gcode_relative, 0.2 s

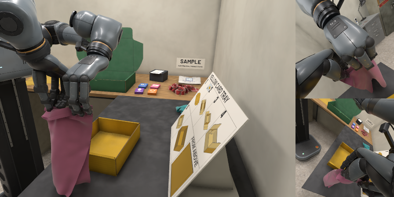R 593 -172 246, 3 -16 -99, -22 96 -17, 0, tips 16 39 123, 24 54 125, 6 55 125, -13 49 121. L 673 -153 247, 4 -17 -98, -23 96 -17, 0, tips 16 -37 125, 24 -53 126, 6 -52 126, -13 -47 121. Base. Camera 1047 -450 444, -48 80 -35, 85 52 1

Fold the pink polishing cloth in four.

T1 G91 G1 X-4.7 Y17.9 Z-11.5
T2 G91 G1 X-4.7 Y17.9 Z-12.7
